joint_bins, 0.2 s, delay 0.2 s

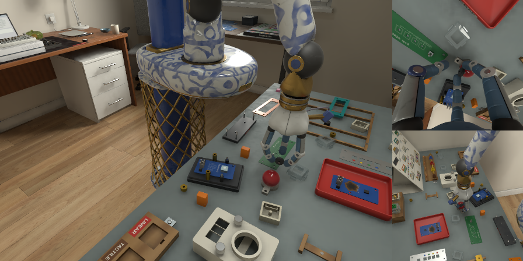R joints 24 44 15 114 -25 25 74, 466 -87 71, 0 0 -100, 43 -90 0, 29, tips 0 -27 147, 18 9 150, -18 9 149. Torso joints 584. Base. Camera 709 -555 480, -65 52 -56, 63 78 -2

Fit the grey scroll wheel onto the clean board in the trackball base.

154 123 130 144 115 118 110 46 128 128 128 128 128 128 128 128 128 128 128 128 128
